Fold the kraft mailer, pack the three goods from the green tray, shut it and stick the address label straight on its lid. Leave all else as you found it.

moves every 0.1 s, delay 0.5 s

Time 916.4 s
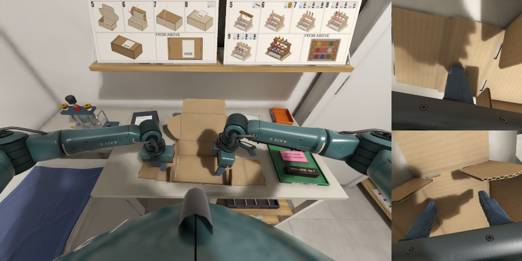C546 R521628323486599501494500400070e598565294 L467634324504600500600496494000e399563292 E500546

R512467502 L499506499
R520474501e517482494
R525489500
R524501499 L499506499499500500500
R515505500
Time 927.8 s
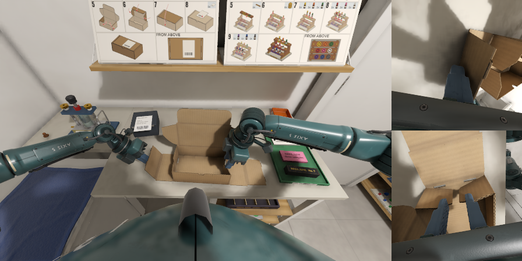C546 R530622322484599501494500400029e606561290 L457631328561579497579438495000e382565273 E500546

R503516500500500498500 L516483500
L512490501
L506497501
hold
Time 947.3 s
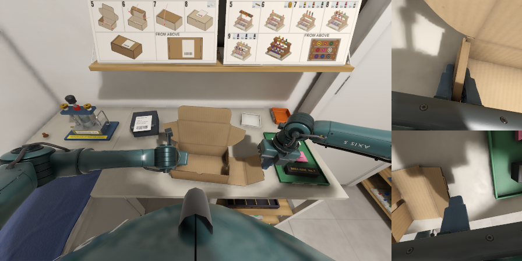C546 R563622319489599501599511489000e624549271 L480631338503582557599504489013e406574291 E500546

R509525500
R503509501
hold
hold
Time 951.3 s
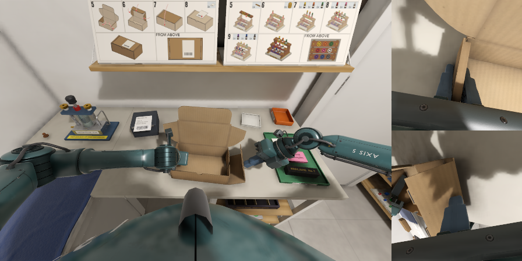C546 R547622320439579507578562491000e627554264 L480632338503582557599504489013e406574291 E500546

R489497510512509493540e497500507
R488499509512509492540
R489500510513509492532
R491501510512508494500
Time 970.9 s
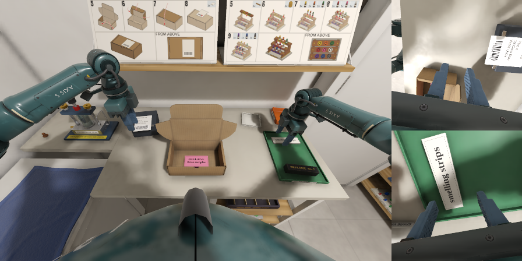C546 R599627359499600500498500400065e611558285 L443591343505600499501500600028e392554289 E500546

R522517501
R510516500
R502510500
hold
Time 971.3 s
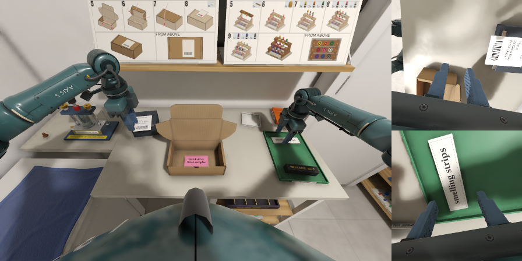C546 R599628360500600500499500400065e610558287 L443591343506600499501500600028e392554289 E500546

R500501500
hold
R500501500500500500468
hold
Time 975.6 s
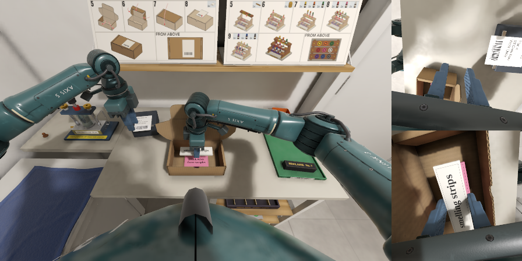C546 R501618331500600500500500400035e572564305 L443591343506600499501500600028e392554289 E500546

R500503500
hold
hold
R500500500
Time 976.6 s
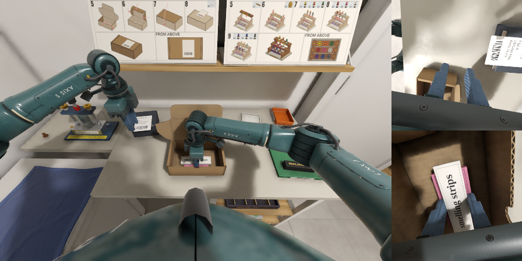C546 R501632331500600500500500400035e570570303 L443591343506600499501501600028e392554289 E500546

hold
R500500499
R500491499
R501480500
R506466500
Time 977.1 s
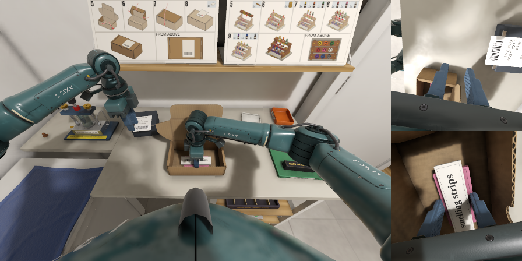C546 R501632331500600500500500400049e570570303 L443591343506600499501501600028e392554289 E500546

R513457498
R526459496
R539469494
R547481494
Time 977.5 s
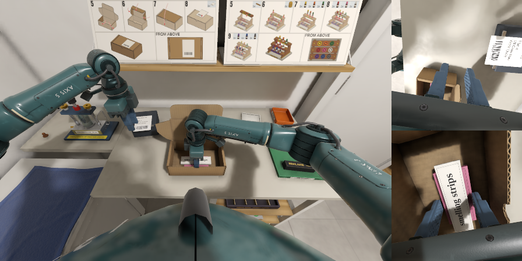C546 R501630331500600500500500400049e570569303 L443591343506600499501501600028e392554289 E500546

R551489495500501500500
R553496496500502500500
R554501496499503499500
R554503496499503499500
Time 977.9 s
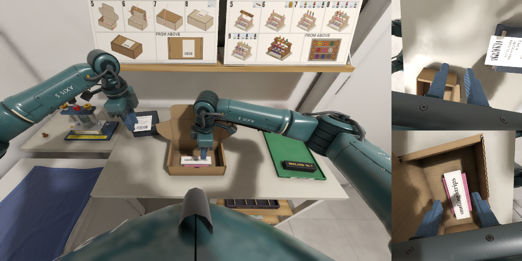C546 R509613330500600500500500400049e578562304 L443591343506600499501501600028e392554289 E500546

R553504496500503500500
R553506496500502500500
R553507497500502500500
R554507498500503499500
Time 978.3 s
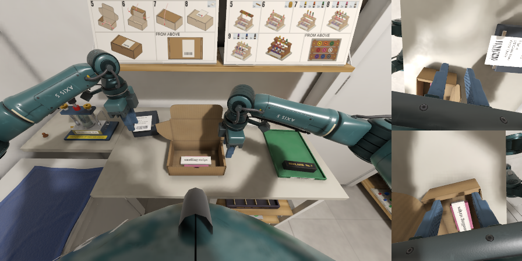C546 R532609327499600501498501400049e597558297 L443591343506600499501501600028e392554289 E500546

R553508497500503499500
R553509497500503500500
R553511497499503500500
R552512498
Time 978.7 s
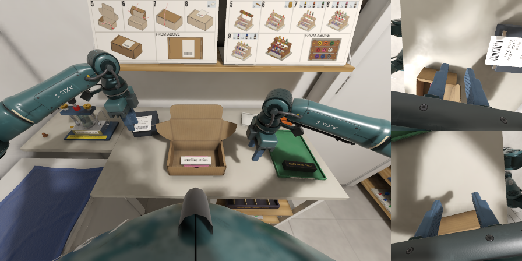C546 R558611326499600500494500400049e618555279 L443591343506600499501501600028e392554289 E500546

R551514498500502499500
R546515498
R539515498
R525510499500500500500
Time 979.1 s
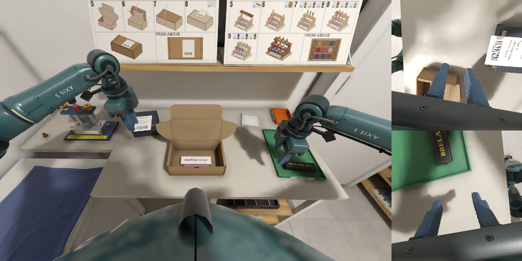C546 R579614325500600500490500401049e625553268 L443591343506600499501501600028e392554289 E500546

R509503500
hold
hold
R500511501
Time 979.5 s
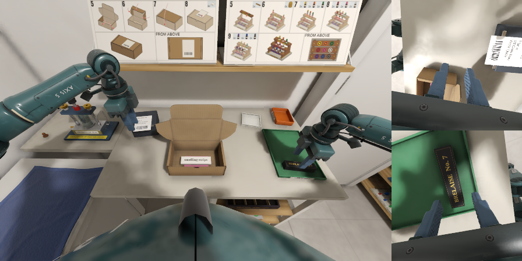C546 R600621324500600500487500401049e630550258 L443591343506600499501500600028e392554289 E500546

R500520502
R500520501
R500516500
R500514500
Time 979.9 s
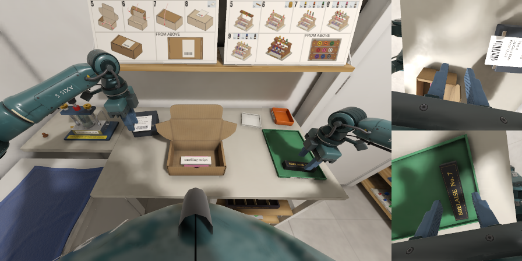C546 R604622324500600500487500401049e631549256 L443591343506600499501500600028e392554289 E500546

R500512500
R500507500
hold
hold
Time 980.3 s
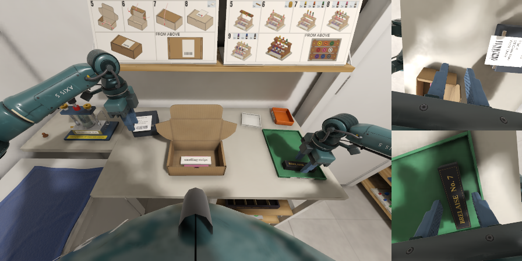C546 R604629324500600500488500401049e630552257 L443591343506600499501501600028e392554289 E500546

R499500500500500500476
hold
R500500500
hold
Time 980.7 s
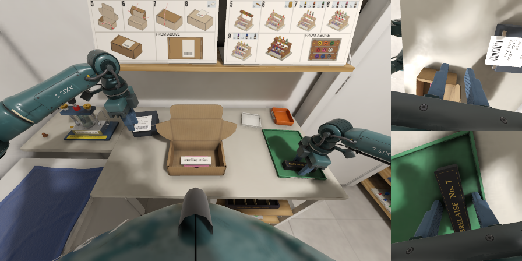C546 R604634324500600500487500401049e629553258 L443591343506600499501501600028e392554289 E500546

hold
hold
hold
hold
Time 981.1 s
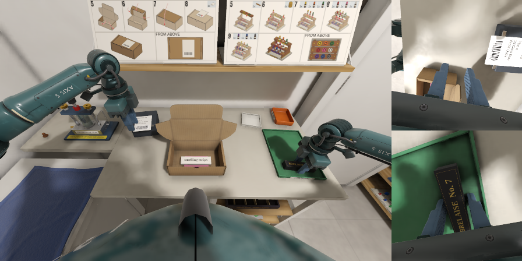C546 R604634324500600500487500401031e629553258 L443591343506600499501501600028e392554289 E500546

R493480501
R484461501
R471459502500499500500
R461469502e496496513
R454477503500498500500e492501520
R452484503500497500500e489504524
R449489504
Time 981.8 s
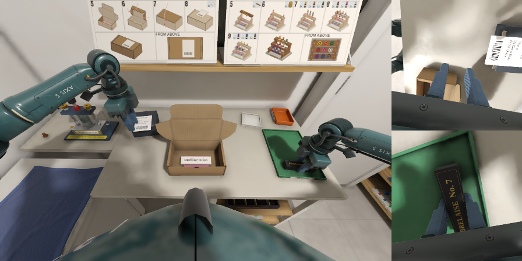C546 R603631324500600500487500401027e629553258 L443591343505600499501501600028e392554289 E500546

R448491504500498500500
R448493504500497500500
R449494505500497501500
R448496505500497501500
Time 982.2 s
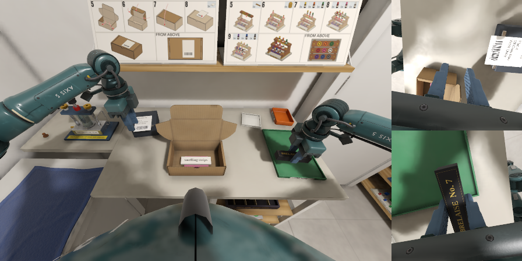C546 R587616325500600500489500401027e628551263 L443592343505600499501500600028e392554289 E500546

R448497505
R448497504500498500500
R448498504500497500500
R449500504500497500500
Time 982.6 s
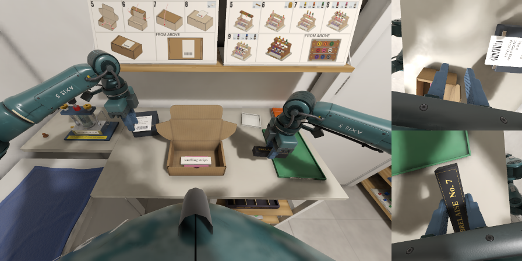C546 R565612327500600500493500400027e620555276 L443592343505600499501501600028e392554289 E500546

R448501504500498501500
R448503503
R448505502500499500500
R449508502
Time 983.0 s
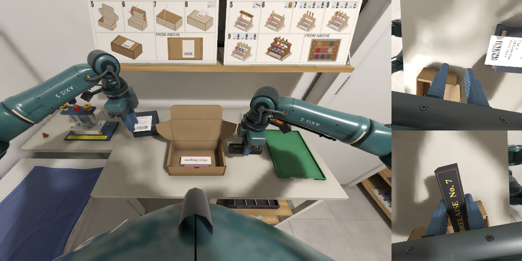C546 R542610329500600500497500400027e606558290 L443592343505600499501501600028e392554289 E500546

R453509502
R471506500
R490502500
hold
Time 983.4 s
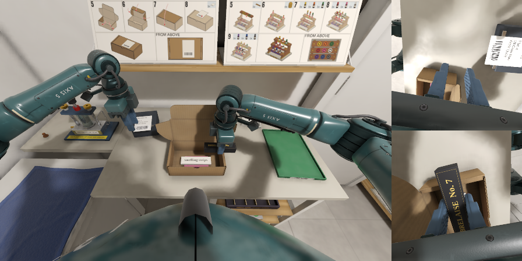C546 R516611330500600500500500400027e583562303 L443592343505600499501500600028e392554289 E500546

hold
hold
hold
R501515500
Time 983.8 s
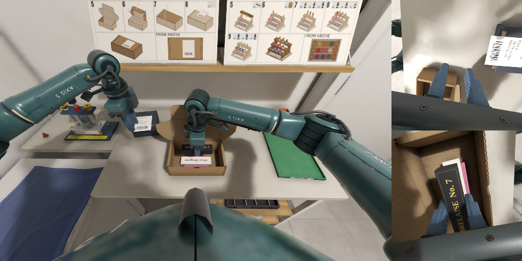C546 R501614331501600500501500400027e571563305 L443592343506600499501501600028e392554289 E500546

R501529500
R500530500
R499524500
R500517500
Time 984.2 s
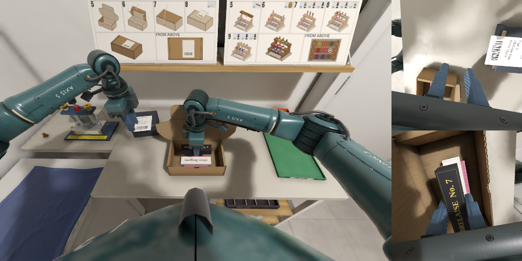C546 R501614331500600500501500400027e571563305 L443592343506600499501501600028e392554289 E500546

R501513500
R500507500
hold
hold
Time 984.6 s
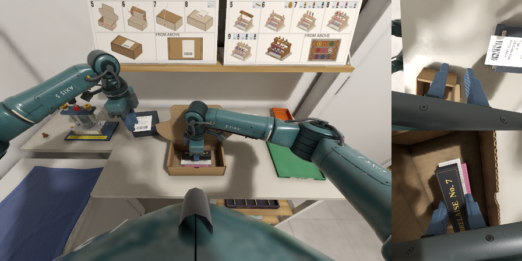C546 R500625331500600500500500400027e571567304 L443592343505600499501501600028e392554289 E500546

R500500500500500500513
hold
hold
hold
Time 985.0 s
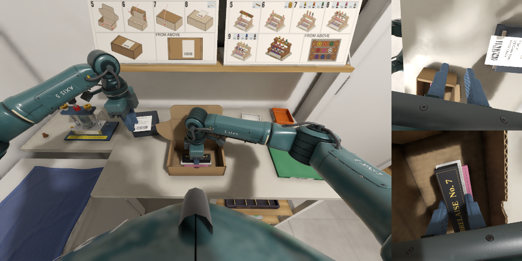C546 R501630331500600500501500400027e570569303 L443592343505600499501500600028e392554289 E500546

R500494500
R500483500
R502471497 L503499501
R506462492500500501500 L508498502
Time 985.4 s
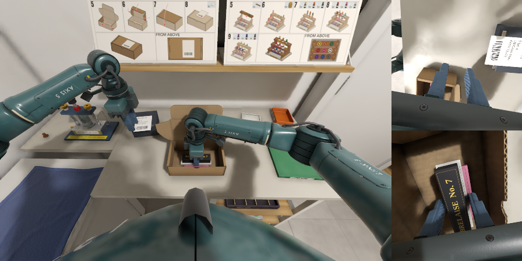C546 R501630331500600500501500400040e570569303 L443592343506600499501501600028e392554289 E500546

R511458490 L513497504
R516456493499499501500 L515497504
R521457498 L514497504
R524459503499499501500 L514496505499500500500
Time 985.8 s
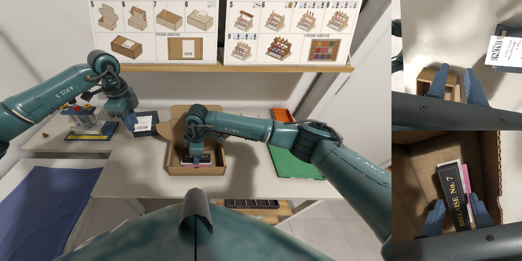C546 R501624331500600500500500400040e571568304 L443592343506600499501501600028e392554289 E500546

R527461507499499501500 L514496505e510490510
R530464511499499501500e524471497 L515497505e509489509
R532469516499499501500e524470495 L514497505500500500500
R534473521499499501500 L514497504499501500500
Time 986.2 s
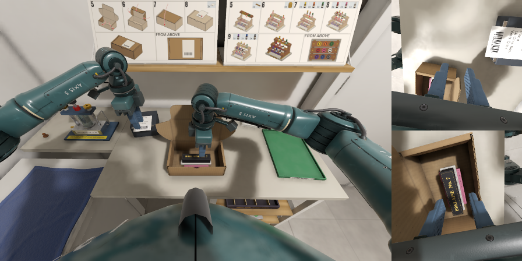C546 R506606327498600500501500400040e577560305 L449590345506600499501501600028e395554292 E500546

R535483525499499501500 L515498504
R534496529499499501500 L515499504
R527510529 L513500504
R517523526 L511503504
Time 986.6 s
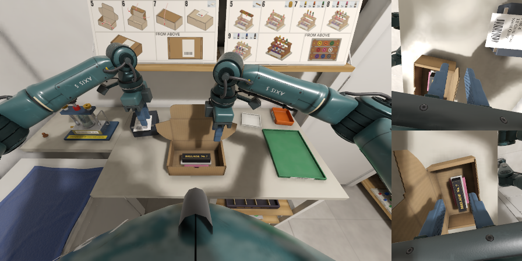C546 R519589331497600499503499400040e587550304 L455589347506600498501502600028e400550296 E500546

R509523517 L508504503
R503512507
hold
R499500500500500500500
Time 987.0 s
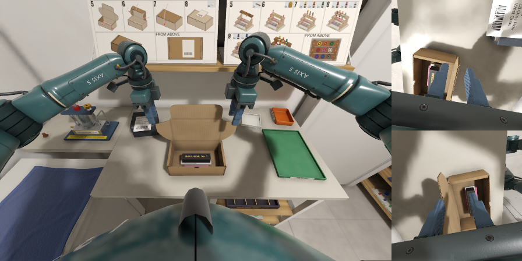C546 R533584343494600497504497400040e595544301 L461588349506600497502503600028e405550300 E500546

hold
hold
R499508500500500500484 L500508499500500500496
R499516500 L500516499
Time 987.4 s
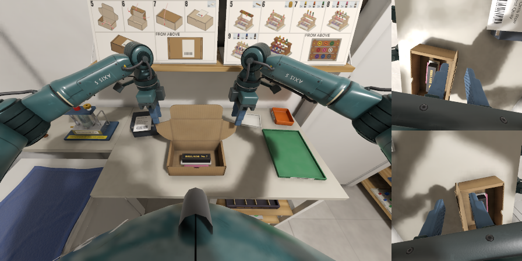C546 R537591349495600497504497400040e595547300 L464589350506600497502503600028e408550301 E500546

R500520500 L500520499
R500519500 L501518499
R500512500 L501511499
hold
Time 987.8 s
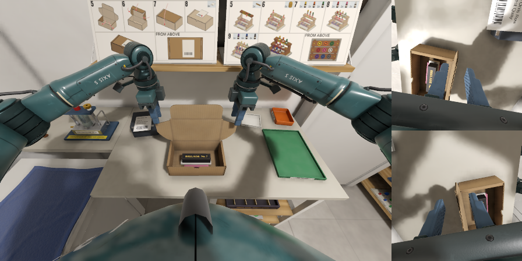C546 R537591349495600497504497400040e595547301 L464589350506600497502503600028e408550301 E500546

hold
hold
hold
hold
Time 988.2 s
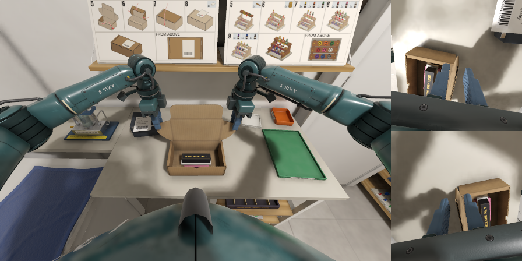C546 R536599349495600497504497400024e595551300 L464597349506600497502503600024e408554300 E500546

L500499501
hold
hold
hold
R500500500500500500476 L500500500500500500476
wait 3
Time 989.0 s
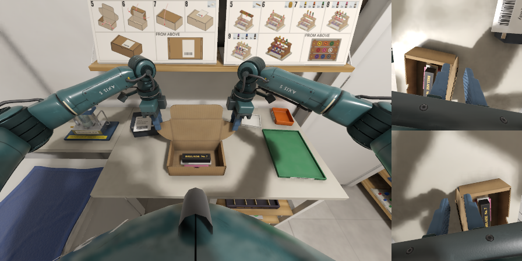C546 R536599349495600497504497400024e595551300 L464597349506600497502503600024e408554300 E500546

hold
hold
R500500498500506500500 L500500497500494501500
R499500493501518500500 L501500493500483501500
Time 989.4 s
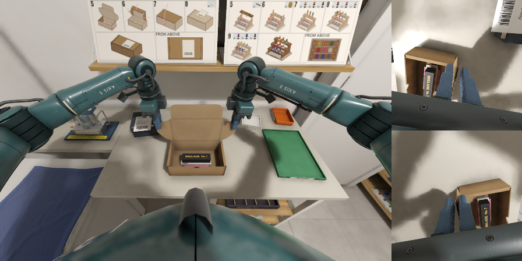C546 R536599349495600497504497400005e595551300 L464597349506600497502503600009e408554300 E500546

R498500490501525499500 L502500490500475501500
R497500490501527500500 L503500489500473501500
R496500490501527500500 L504500489500473501500
R495500489501528500500 L505500489500473501500
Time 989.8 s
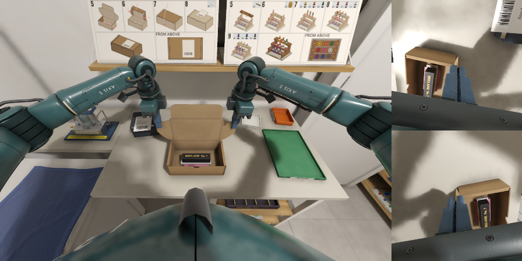C546 R536599349495600497503497400002e594551300 L464597349506600498500502600002e408554300 E500546

R494500490502528500500 L506501490500473501500
R493500491502527500500 L507501491500473501500
R493501491502527501500 L507501491500472501500
R492501492503527501500 L508501491501473501500
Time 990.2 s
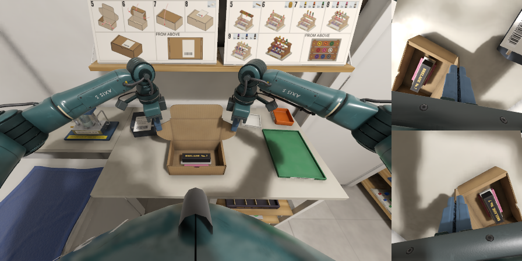C546 R536599345495600499467498406002e597552299 L465597345505600501465501594002e405555298 E500546

R491501492503527501500 L508501491501473501500
R491501493503527501500 L509501492500473500500
R491501494503527502500 L510502494501473500500
R490501496504528502500 L510502494501472499500
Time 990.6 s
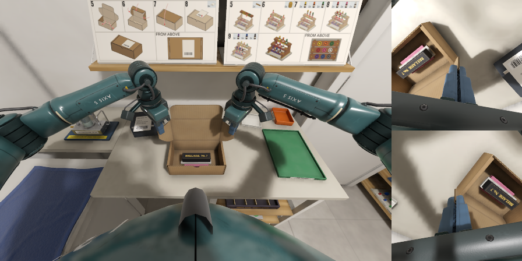C546 R533599340496600503431500427002e598553298 L467597341504600505430500572002e404557297 E500546

R490502496505527502500 L509502495502473499500
R490502496505527502500 L509502495503474499500
R493505494511520502500 L507506493508480499500e500500500
R498511489520510501500 L502511489518490499500e488501493
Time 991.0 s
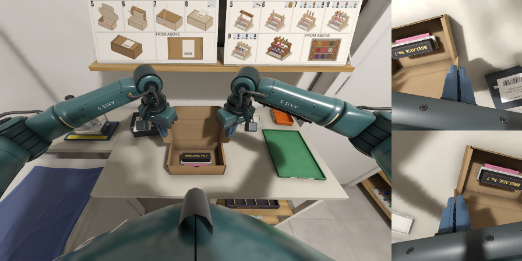C546 R529600336498600508406501466002e596555298 L472598337502599511406498533002e407559298 E500546

R501515486526502500500 L498516485524498500500e483508487
R501517486528500500500 L497518486526500501500
R502517488527500500500 L497519488525500501500
R502517490525499499500e505515490 L498519490524500501500
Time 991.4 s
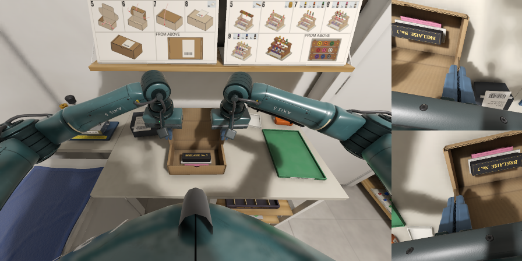C546 R525601335500599515400500499002e594557299 L476598335500599517400500500002e409561298 E500546

R501514492521499499500e501502499 L498516492520500501500e498511493
R501508495512500500500e500495502 L498510496510500501500e499503498
hold
hold
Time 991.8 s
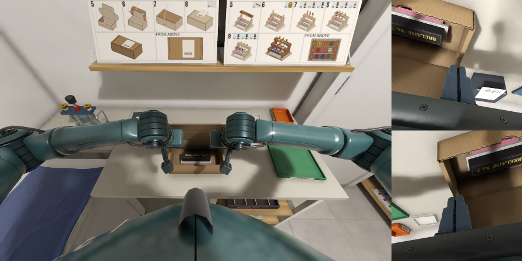C546 R525607329500586551400499502002e599563294 L476605330500585552400502497002e403564294 E500546

hold
R501500501501500500512
hold
hold
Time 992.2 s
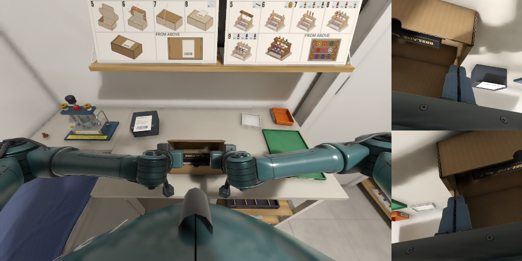C546 R525612326500572570400499501002e599565293 L476609327500571571400502499002e402569291 E500546

L499502500500500500500
R499498497
R499490490500501501500 L500501500
R499483485
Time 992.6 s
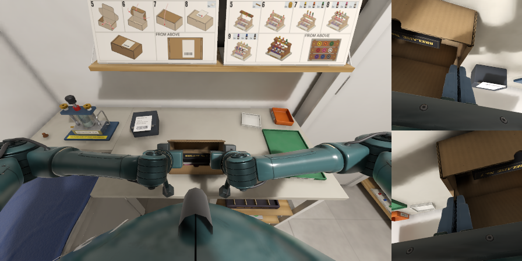C546 R525612326500571570400499501008e599565293 L476610327500571570400502499002e402569291 E500546

R498481483497496497500
R496481484495491494500
R493482487494489492500
R491483489493488491500
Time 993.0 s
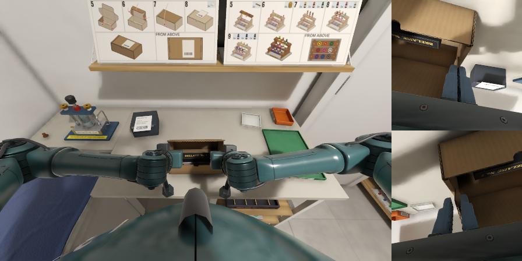C546 R525610324500571570400498502014e599565292 L476610327500571571400501498002e401569290 E500546

R489482491493487491500
R489483492493488492500
R488483493492488492500e488480512
R488483494492487492500
